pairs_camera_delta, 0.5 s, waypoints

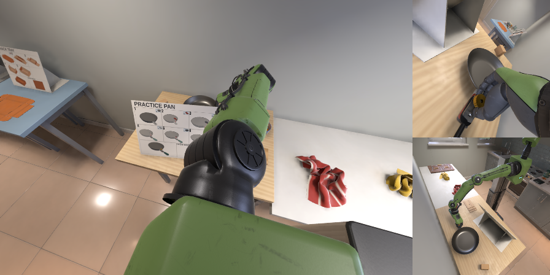R 108 -193 896, 10 42 90, -99 -4 13, 27, tips 14 25 124, 24 68 125, 6 65 125, -10 41 65. Base. Head -74 56. Camera 700, 0 -56 -83

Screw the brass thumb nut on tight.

position x=+2 y=-1 z=+2 rotation rx=-18.4 ry=+17.0 rz=+41.9 grip=-16 thumb thumb_x=+2 thumb_y=+7 thumb_z=-2 index index_x=-1 index_y=-1 index_z=+0 middle middle_x=+0 middle_y=-4 middle_z=-2 ring ring_x=+0 ring_y=+1 ring_z=-6 | base forward=+0 left=+0 turn_left=+0.0
